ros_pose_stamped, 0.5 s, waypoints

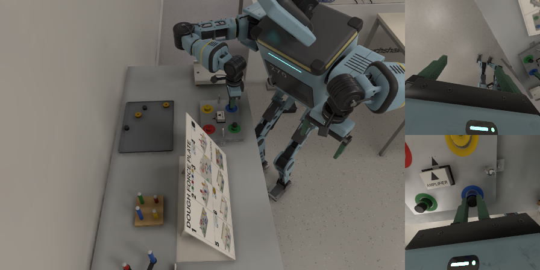R 339 -112 54, 0 1 -100, -57 -82 0, 19. L 435 348 288, 0 0 -100, 0 -100 0, 110. Base. Camera 1069 535 1006, -41 -48 -77, -76 66 -1
right_pose: {position: {x: 0.3394, y: -0.1121, z: 0.0541}, orientation: {x: -0.955, y: 0.296, z: 0.003, w: 0.003}}
right_gripper: {position: 0.0194}
left_pose: {position: {x: 0.4352, y: 0.3484, z: 0.2879}, orientation: {x: 1.000, y: 0.000, z: 0.000, w: 0.000}}
left_gripper: {position: 0.1100}
base: {forward: 0.0000, left: 0.0000, turn_left: 0.000}

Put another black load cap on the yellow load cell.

right_pose: {position: {x: 0.3395, y: -0.1121, z: 0.0505}, orientation: {x: -0.955, y: 0.296, z: 0.004, w: 0.003}}
right_gripper: {position: 0.0334}
left_pose: {position: {x: 0.4346, y: 0.3484, z: 0.2879}, orientation: {x: 1.000, y: 0.000, z: 0.000, w: 0.000}}
base: {forward: 0.0007, left: 0.0003, turn_left: 0.000}
